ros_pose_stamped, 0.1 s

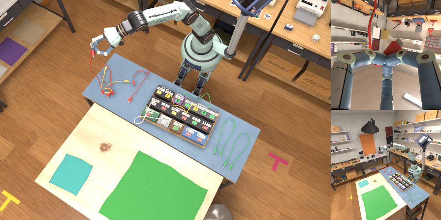R 640 -306 617, 75 -56 -37, 66 66 36, 0, tips 0 -8 133, 6 3 130, -6 7 134. Base. Camera 1095 351 1626, -34 -18 -92, -52 85 2
pose: {position: {x: 0.6399, y: -0.3059, z: 0.6166}, orientation: {x: 0.409, y: 0.718, z: -0.069, w: 0.559}}
gripper: {position: 0.0001}
thumb: {thumb_x: 0.0000, thumb_y: -0.0078, thumb_z: 0.1329}
index: {index_x: 0.0063, index_y: 0.0034, index_z: 0.1297}
middle: {middle_x: -0.0060, middle_y: 0.0069, middle_z: 0.1338}
base: {forward: 0.0000, left: 0.0000, turn_left: 0.000}

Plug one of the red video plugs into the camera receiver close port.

pose: {position: {x: 0.6398, y: -0.3060, z: 0.6166}, orientation: {x: 0.409, y: 0.718, z: -0.069, w: 0.559}}
gripper: {position: 0.0000}
thumb: {thumb_x: 0.0000, thumb_y: 0.0032, thumb_z: 0.1245}
index: {index_x: -0.0036, index_y: -0.0016, index_z: 0.1217}
middle: {middle_x: 0.0081, middle_y: -0.0048, middle_z: 0.1202}
base: {forward: -0.0001, left: 0.0001, turn_left: 0.000}
